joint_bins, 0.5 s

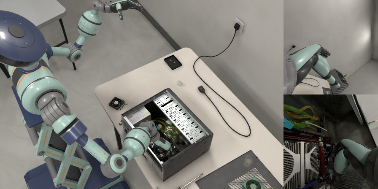R joints 28 49 -54 92 17 -86 73, 480 -414 776, -28 -21 -94, 77 -63 -9, 7, tips 17 31 107, 18 60 108, 6 45 65, -10 42 57. L joints 43 13 6 99 76 -66 49, 627 145 1314, 3 -100 2, -99 -3 -15, 96, tips 15 12 123, 21 -106 124, 4 -106 125, -13 -107 122. Torso joints 487. Camera 21 -1130 2438, 27 55 -79, 87 -49 -4

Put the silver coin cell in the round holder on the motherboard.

130 126 121 120 127 135 131 0 128 128 128 128 128 128 128 128 128 128 128 128 128 128 128 128 128 128 128 255 128 128 128 128 128 128 128 128 128 128 128 128 128
